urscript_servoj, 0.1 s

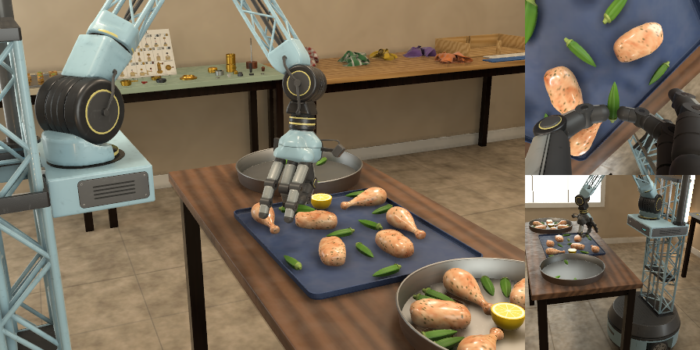R joints -34 39 -53 130 37 37 96, 493 -123 81, -15 -13 -98, -77 -61 20, 11, tips 0 -17 157, 30 100 173, 0 17 160, -30 100 174. Torso joints 534. Base. Camera -92 -1344 604, 36 88 -31, 92 -39 -3
servoj([-0.5886, 0.6870, -0.9192, 2.2730, 0.6404, 0.6418, 1.6707])
rq_move(237)
set_thumb([0.000, -0.017, 0.157])
set_index([0.030, 0.100, 0.173])
set_middle([0.000, 0.017, 0.160])
set_ring([-0.030, 0.100, 0.174])
set_torso([0.534])
set_base([0.000, 0.000, 0.0000])

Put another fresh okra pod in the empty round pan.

servoj([-0.6677, 0.6662, -0.8885, 2.2768, 0.6073, 0.6151, 1.6408])
rq_move(255)
set_thumb([0.000, -0.014, 0.156])
set_index([0.030, 0.101, 0.173])
set_middle([0.000, 0.013, 0.158])
set_ring([-0.030, 0.101, 0.173])
set_base([0.000, 0.000, 0.0002])
